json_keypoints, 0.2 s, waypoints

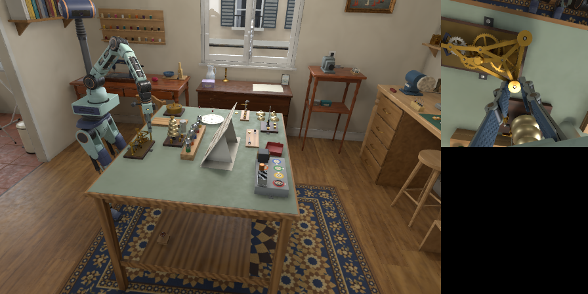R 504 -225 115, 1 0 -100, -46 89 0, 22. Base. Camera 1183 -1716 890, -12 86 -50, 99 15 2
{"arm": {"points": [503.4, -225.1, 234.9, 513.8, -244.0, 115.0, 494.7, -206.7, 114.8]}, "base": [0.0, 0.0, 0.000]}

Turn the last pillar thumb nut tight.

{"arm": {"points": [503.3, -225.2, 234.9, 512.6, -239.2, 115.0, 496.1, -211.4, 114.8]}, "base": [-0.1, -0.1, 0.000]}
